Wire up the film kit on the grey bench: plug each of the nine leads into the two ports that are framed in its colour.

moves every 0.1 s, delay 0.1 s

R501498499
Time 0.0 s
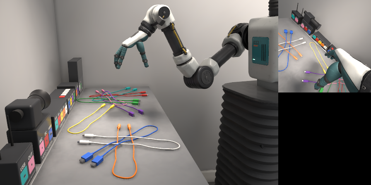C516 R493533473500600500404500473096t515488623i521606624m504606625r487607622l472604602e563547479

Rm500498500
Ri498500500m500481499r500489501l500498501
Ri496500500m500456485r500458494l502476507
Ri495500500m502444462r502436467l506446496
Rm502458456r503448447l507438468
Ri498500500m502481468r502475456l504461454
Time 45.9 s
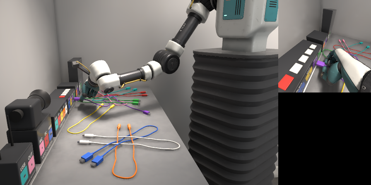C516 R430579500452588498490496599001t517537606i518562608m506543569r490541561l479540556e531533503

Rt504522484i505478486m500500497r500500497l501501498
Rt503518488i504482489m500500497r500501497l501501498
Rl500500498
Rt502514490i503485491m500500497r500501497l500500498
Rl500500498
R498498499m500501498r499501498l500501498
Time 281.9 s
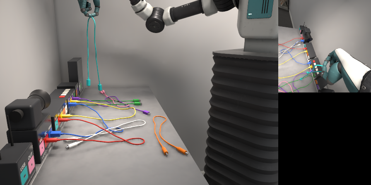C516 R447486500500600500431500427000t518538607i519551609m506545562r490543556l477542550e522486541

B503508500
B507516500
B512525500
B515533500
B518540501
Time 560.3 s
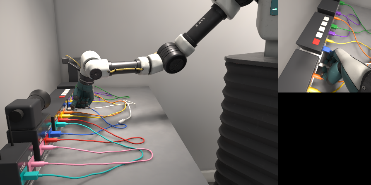C516 R432579462464583458495543590000t517536606i518557609m507545563r490543556l478542550e532525468

Rt504527479i506474479
Rt506530474i508471474
Rt506531473i508470473
hold
R498497498
R496497498500501500500
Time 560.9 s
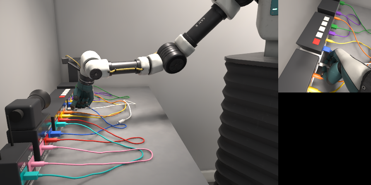C516 R432579462464583458495543590000t517537606i518558609m507545563r490543556l478542550e532525468

R494497498
R493497498
R492496497
R492496497
hold
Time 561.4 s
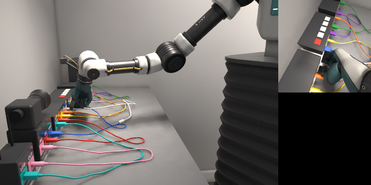C516 R430579461464583458496543590000t517539606i518559609m507545563r490543556l478542550e530524465

R495497499499500501500
hold
hold
R498497499500500500500t505523483i506473481
R501497500t502509495i502489495
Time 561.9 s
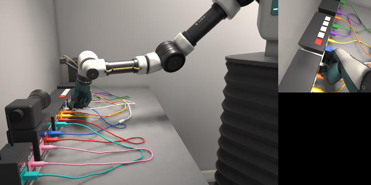C516 R430579461463583458497544590000t517539605i518559608m507545563r490543556l478542550e530524465

Rt500499500i500501500
Rt500497499i500503500
R501495500t500496499i500506500
R501493501501500500500t500497500i500502500m500499503r500499502l500499501
R504487504503500500500t500492501i499507499m500499505r500498503l500498503
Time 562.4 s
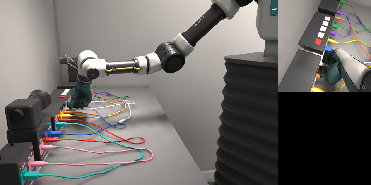C516 R430578461463583458497544590004t517534605i518562609m507544563r490543556l478542551e530524466

R509481506505499501500t500494501m500499507r500497504l500499503
R518476506507495502500i499506499m500500506r500499506l501499505
R528476503509492502500i500499500m500500506
R539481500510487503500r500500504
R548488498510482504500m499500503l500500502
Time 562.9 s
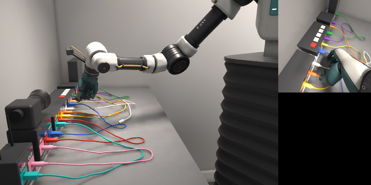C516 R441568464464587466486531594012t517529606i517567608m507543573r490541564l479540556e540528479

R556495496510478505500r500500502
R561500495509476506500r500500502l500500502
R562503495508476507500
R561505495508476508500
R556511495506477508500l501500501
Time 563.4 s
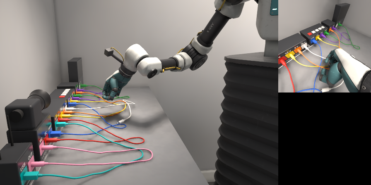C516 R473568462467589467445510583011t517528606i517566608m506543574r490540566l478540559e567526505

R550519496505479508500
R537522497503485506500l500499501
R523520497502491503500
R510512498501495502500
R503505498
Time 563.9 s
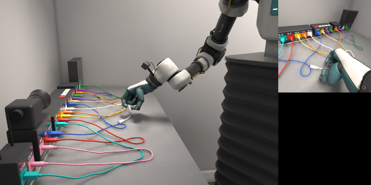C516 R490578461467587464426499567011t517528606i517566608m506543574r490540566l478539560e586524510

hold
hold
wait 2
R499499499
R498499498
hold
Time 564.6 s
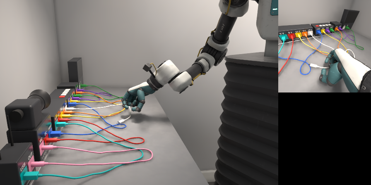C516 R490578461467587464426500567011t517528606i517566608m506543574r490540566l478539560e586524510

hold
R495502495500498499500t500501500i500499500
R490506491500497499500t501503499i501497499r500500499l501500499
R483511485500495500500t500501500i500499500r500500499l501500500
R480515482500493500500r499500500
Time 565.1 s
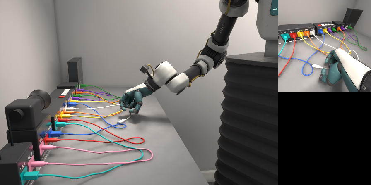C516 R485581457469587462423500564009t517530606i518564607m506543574r490540566l479539559e585529505

R484517486500494500500t500499501r500500501
R491516492
R496511496
R499506498t500505500i500495500
hold
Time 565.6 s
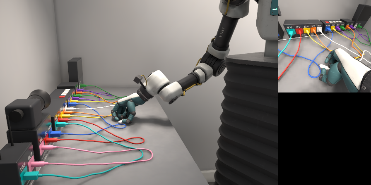C516 R481589453471587461420500559009t517530607i518564608m506543574r490540567l479539560e583534497

R501500500i501495500
Ri501495500
Ri501495500
Rt500501500i501495500
Rt500505497i501493496r500500499l500500499
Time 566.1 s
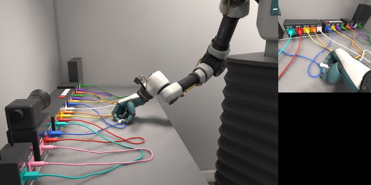C516 R481589453471587461420500559002t518534607i519558608m506543574r490540567l479539560e584534497

Rt502519489i503482488m500500497r500500497l500500498
Rt504529478i506473477l501500497
Rt504526482i506476481m501500497r500500497
Rt503522485i505479484m501500497r500500497l501501497
Rt503523485i505478484m500500497r500500497
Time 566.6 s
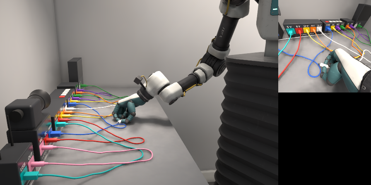C516 R481589453471587461420500559000t518536606i519557608m507543570r490540563l479539556e584534497

Rt504525481i506475480m500500497r500500497l500500498
R500498499t504528478i507473477m500500497r500500497l500500498
R500496499t505530475i508471474m500500497l500500498
R500490499t504529477i507472475m500500497r500501497l500501498
R500484499t504525481i507474479m500500497l500501498
